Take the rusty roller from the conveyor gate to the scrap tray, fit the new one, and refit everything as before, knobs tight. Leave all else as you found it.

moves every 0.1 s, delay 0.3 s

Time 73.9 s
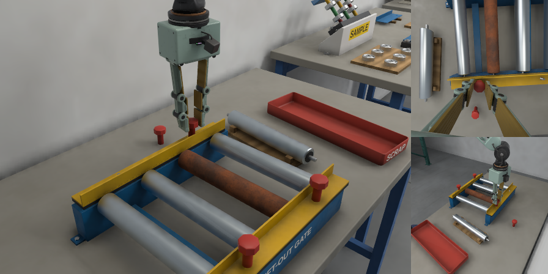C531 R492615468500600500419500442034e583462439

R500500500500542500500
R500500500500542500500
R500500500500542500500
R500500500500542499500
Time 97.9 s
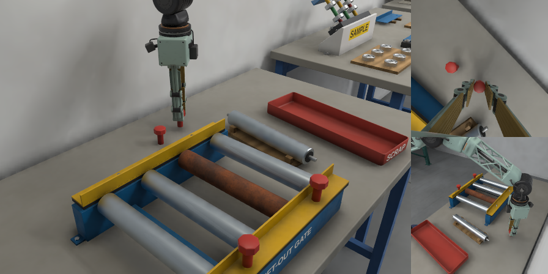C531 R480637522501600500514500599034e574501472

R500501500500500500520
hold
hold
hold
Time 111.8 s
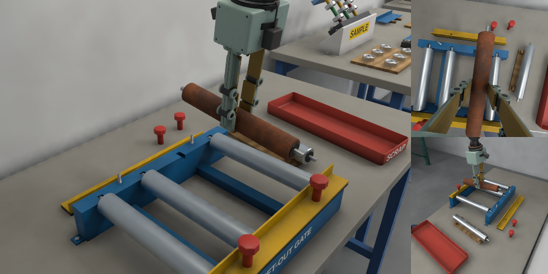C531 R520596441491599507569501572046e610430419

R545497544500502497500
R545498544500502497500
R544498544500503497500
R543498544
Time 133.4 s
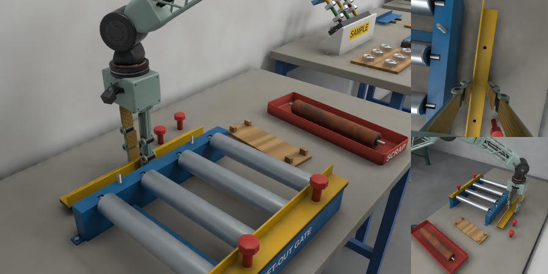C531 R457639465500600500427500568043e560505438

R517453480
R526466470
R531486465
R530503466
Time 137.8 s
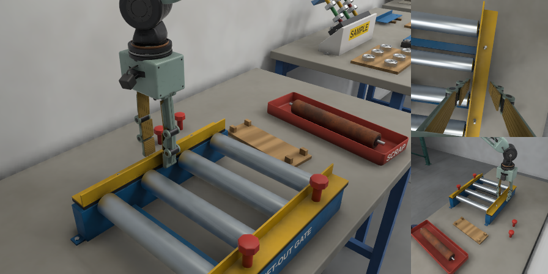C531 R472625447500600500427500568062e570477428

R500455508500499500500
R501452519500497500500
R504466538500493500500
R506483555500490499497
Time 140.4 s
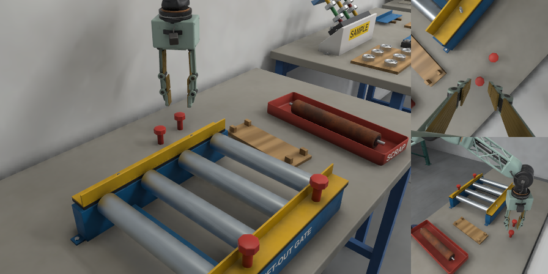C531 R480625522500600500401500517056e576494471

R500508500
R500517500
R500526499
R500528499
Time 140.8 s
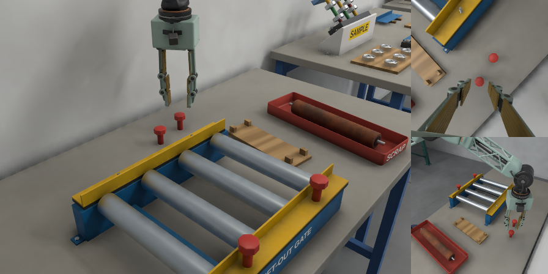C531 R480625522500600500401500517056e576495471

R500524500
R500517500
R500508500
hold
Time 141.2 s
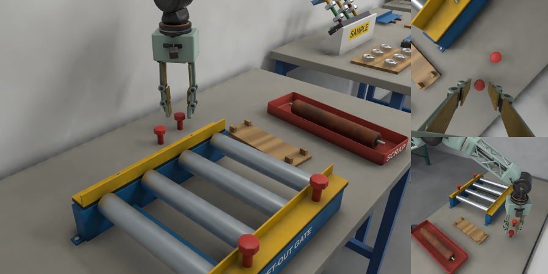C531 R480636521500600500401500517056e574500472

hold
R500499500500500500460
R500500500500500500460
R500500500500500500460
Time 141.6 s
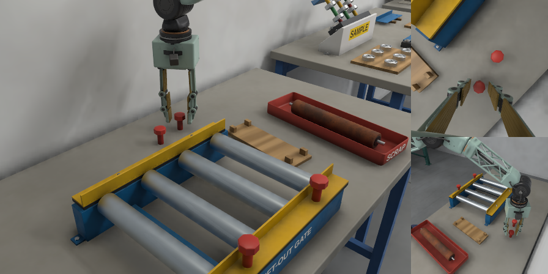C531 R480639522500600500401500517056e573502472

hold
R500500500500500500460
R500500500500500500465
hold
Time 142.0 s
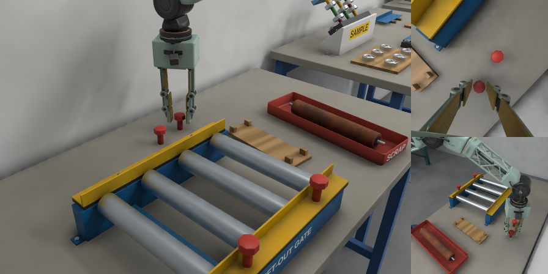C531 R480639522500600500401500517040e573502472

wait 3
R500487500500495500500
R500472500500490500500
R501454499500485500500
R501446497500480500500
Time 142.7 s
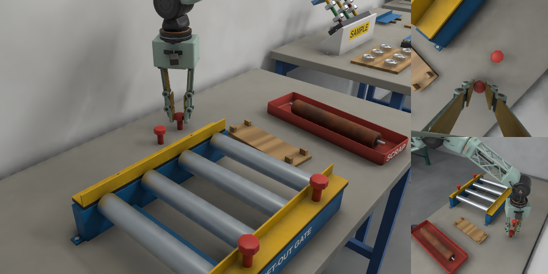C531 R480639522500600500401500517034e573502472

R503441489500476499500
R504442479500473499500
R507456464500472498500
R510469451499472498500
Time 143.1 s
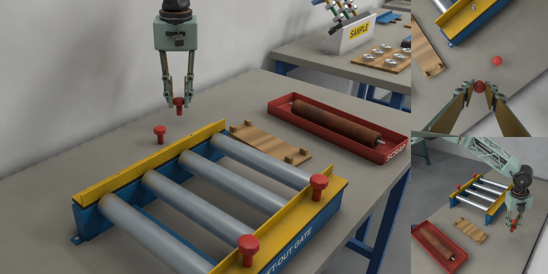C531 R480623521499600501400499495034e577492470

R512485442499474498500
R513493439499476499500
R513499438499478499500
R514501439499478498500
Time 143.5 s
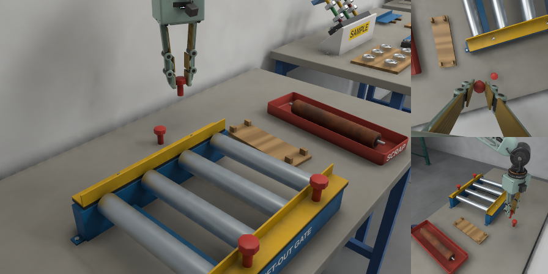C531 R483604507499600501410499456034e583474460

R513507442499478498500
R511514450498478498500
R506520469498483499500
R503523488498488499500
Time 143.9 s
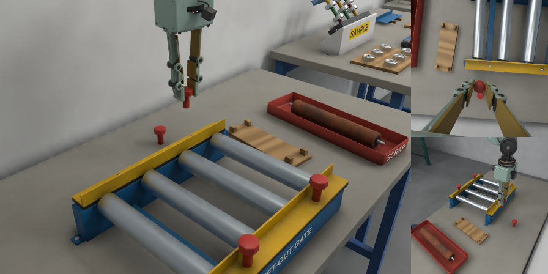C531 R489602482499600502430500429034e586460445

R500517499
hold
hold
hold
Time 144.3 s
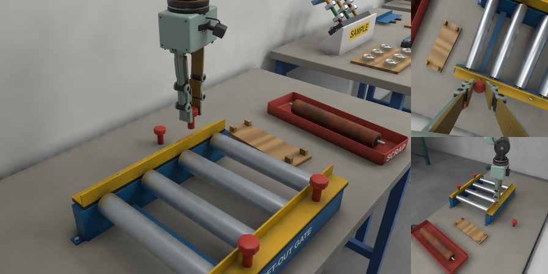C531 R492609467500600501451501413034e585459438

hold
R501501500
R501504500
R500505500
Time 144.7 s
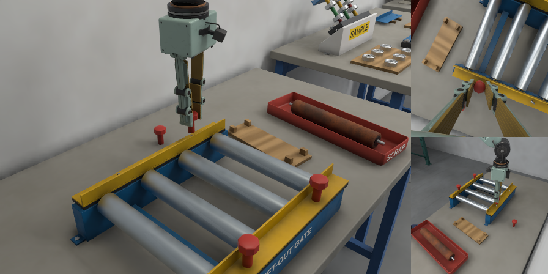C531 R491611468500600500452500412034e585460439

R500506500
R500505500
R500506500
R500505500
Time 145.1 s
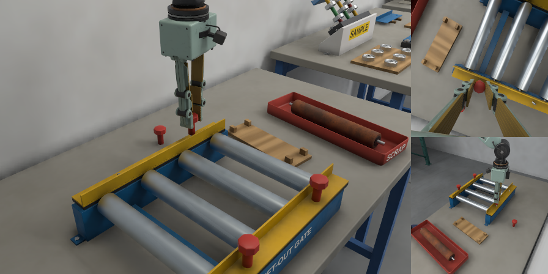C531 R492612468500600500452500412034e584460439

R500505500
R500504500
hold
hold
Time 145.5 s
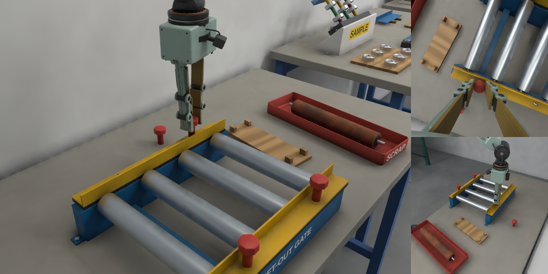C531 R492614468500600500452500412034e583461439

R500502500500517500500
R500502500500534500500
R500502500500542500500
R500502500500542500500
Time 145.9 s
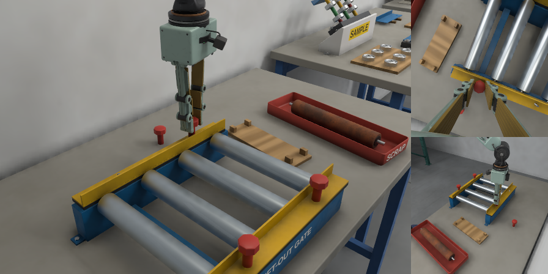C531 R492615468500600500450500414034e583462439

R499502500500542500500
R500502500500543500500
R500502500500543500500
R500502500500543500500
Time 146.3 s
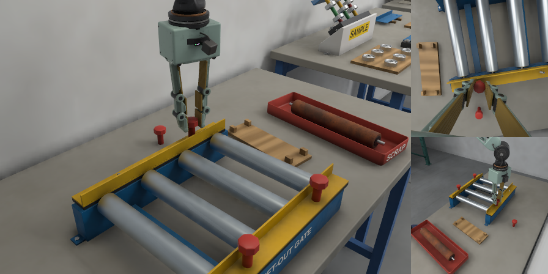C531 R492615468500600500410500457034e583462439

R500502500500542500500
R500501500500542500500
R500501500500543500500
R500501500500543500500
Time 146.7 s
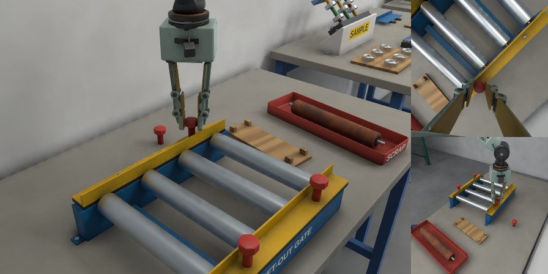C531 R491615468500600500402500518034e583462439

R500501500500542500500
R500501500500542500500
R501501500500542500500
R501501500500542500500
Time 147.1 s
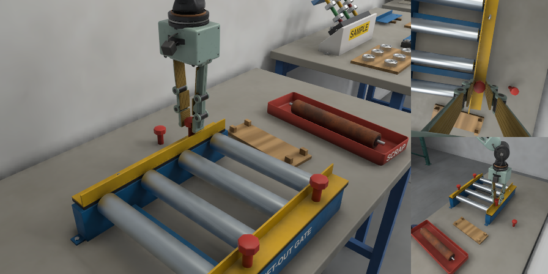C531 R491615468500600500431500572034e583462439

R501501500500542500500
R501501500500542500500
R501501500500542500500
R501501500500542500500
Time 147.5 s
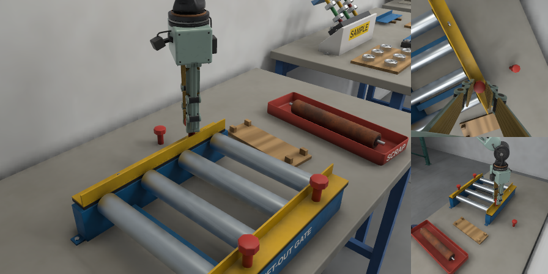C531 R491615468499600500486500599034e583462439

R501501499500542500500
R501501499500542500500
R501501499500542500500
R501501499499542500500
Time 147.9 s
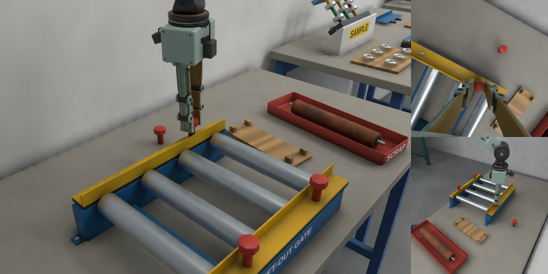C531 R491615468500600501546500589034e583462439

R501501499499542500500
R500501499500542500500
R500501499500542500500
R500501499499542500500
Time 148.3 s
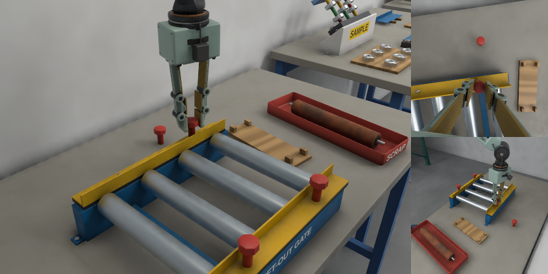C531 R491615468500600501589500545034e583462439

R500501499499542500500
R500501499500542500500
R500501499500542500500
R500501499500542501500
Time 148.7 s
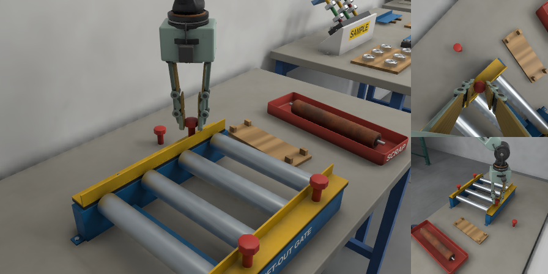C531 R492615468500600500599500484034e583462439

R500501499500542501500
R499501499500542500500
R499501499500542501500
R499501499500542501500
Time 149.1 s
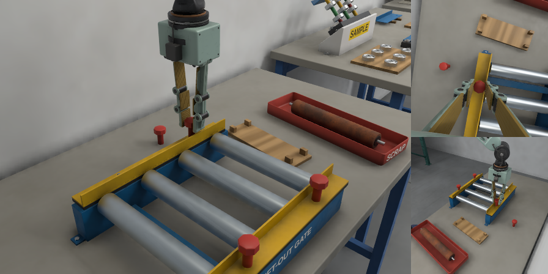C531 R492615468500600500571500429034e583462439

R499501499500542501500
R499501499500537500500
R499501500500521500500
hold
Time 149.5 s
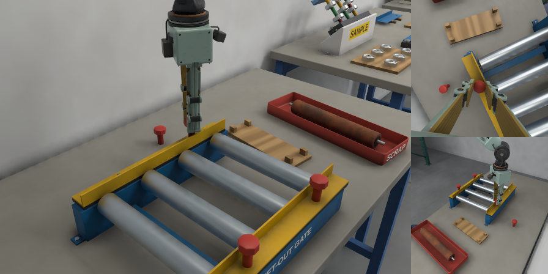C531 R492615468500600500516500401034e583462439

hold
R500500500500500500500
hold
hold
hold
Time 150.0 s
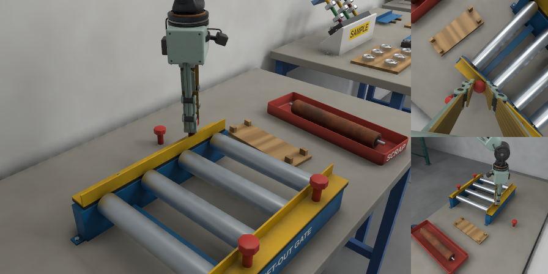C531 R492615468500600500490500401034e583462439

hold
R500500500500483500513
R499500500500465500500
R499501500500458501500
R499501500500458501500
R500500500500458500500
R500499500500458500500
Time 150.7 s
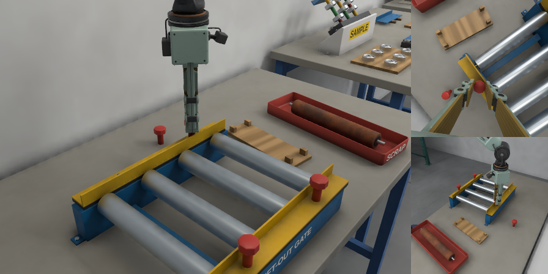C531 R492615468501600500514500401034e583462439

R500500500500458500500
R501500500500458500500
R500500500500458500500
R500500500500458500500
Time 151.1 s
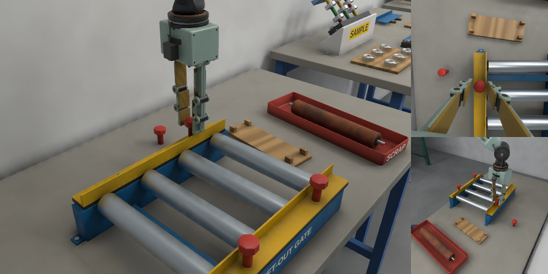C531 R491615468500600500569500428047e583462439

R500500500500459500500
R500501500500459500500
R500500500500458500500
R500500500500458500500
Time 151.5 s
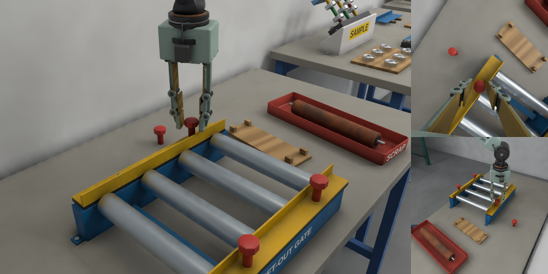C531 R491615468500600500598500482047e583462439

R500500500500458500500
R500500500500459500500
R500500500500459500500
R500500500500458500500
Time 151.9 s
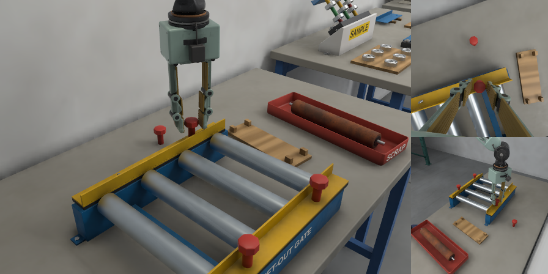C531 R491615468500600500591500542047e583462439

R500500500500458500500
R500500500500459500500
R500500500500459500500
R500500500500458500500
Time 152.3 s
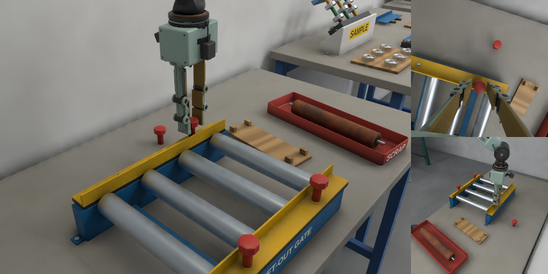C531 R491615468500600500549500587047e583462439

R500500500500458500500
R500500500500458500500
R500500500500458500500
R500500500500459500500
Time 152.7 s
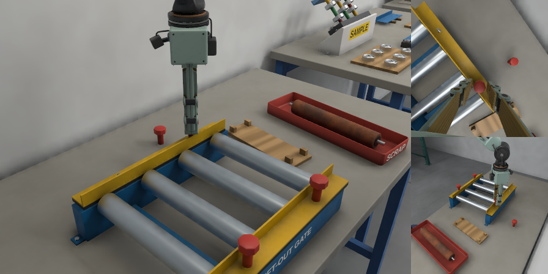C531 R491615468500600500490500599047e583462439

R500500500500459500500
R500500500500458500500
R500500500500458500500
R500500500500459501500
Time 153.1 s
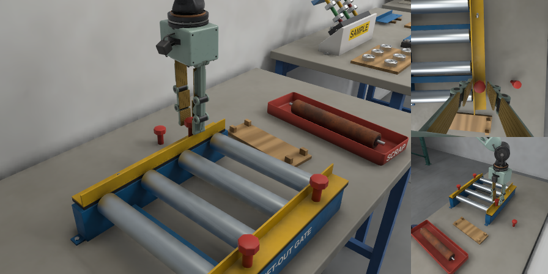C531 R492615468500600500434500575047e583462439

R500500500500458501500
R500500500500458500500
R500500500500458500500
R500500500500459500500
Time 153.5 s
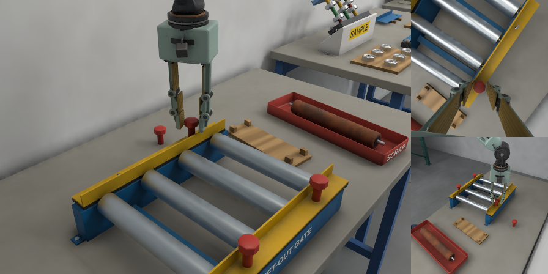C531 R491615468500600500402500522047e583462439

R500499500500464500460
R500500500500479500460
R500501500500498500460
R500500500500520500461
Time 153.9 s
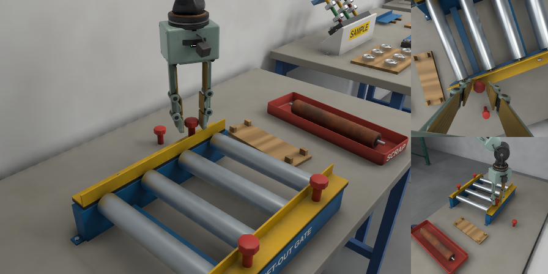C531 R492615468500600500408500461047e583462439

R500500500500535500500
R500500500500541500500
R500500500500543500500
R500500500500543500500
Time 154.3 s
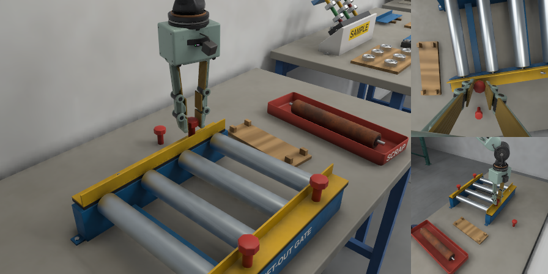C531 R492615468500600500411500455034e583462439

R500500500500542500500
R500500500500541500500
R500500500500541500500
R500500500500542500500
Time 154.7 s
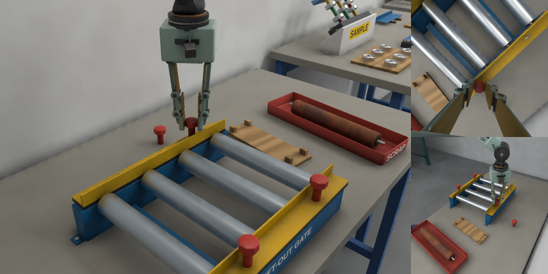C531 R491615468500600500401500516033e583462439

R500500500500542500500
R500500500500542500500
R500500500500542500500
R500500500500542500500
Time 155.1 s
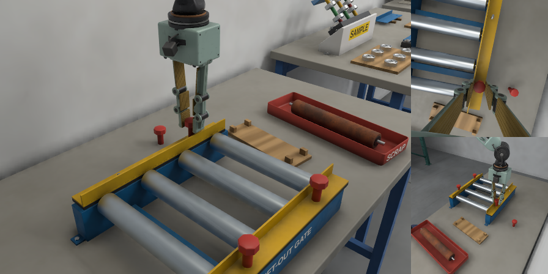C531 R491615468500600500428500570033e583462439

R500500500500541500500
R500500500500542500500
R500500500500542500500
R500500500500542500500
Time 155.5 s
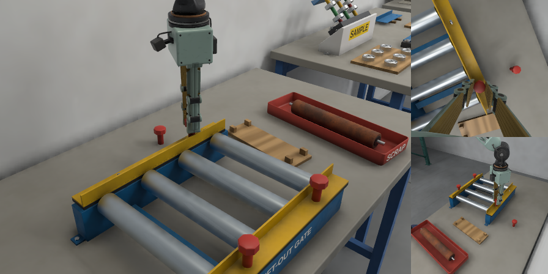C531 R491615468500600500483500598033e583462439

R500500500500542500500
R500500500500542500500
R500500500500542500500
R500499500500541500500
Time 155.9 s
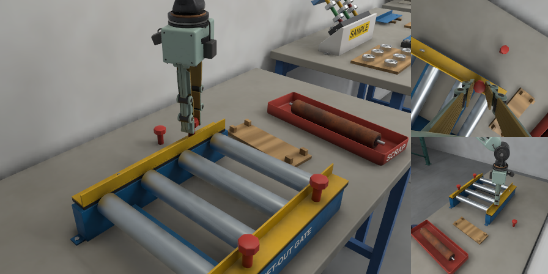C531 R491615468500600500543500590033e583462439

R500499500500542500500
R500499500500542500500
R500499500500542500500
R500499500500542500500
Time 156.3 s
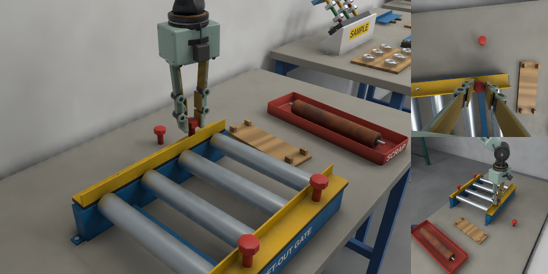C531 R491615468500600500587500549033e583462439

R500499500500541500500
R500499500500542500500
R500499500500542500500
R500499500500542500500
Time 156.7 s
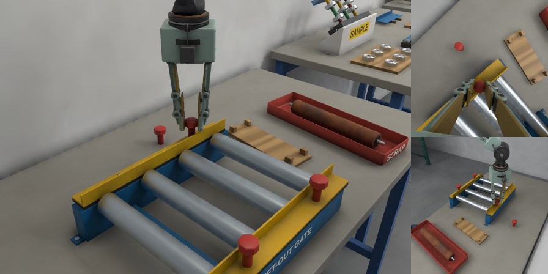C531 R491615468500600500599500488033e583462439

R500499500500542500500
R500499500500542500500
R500499500500535500500
R500499500500519500500
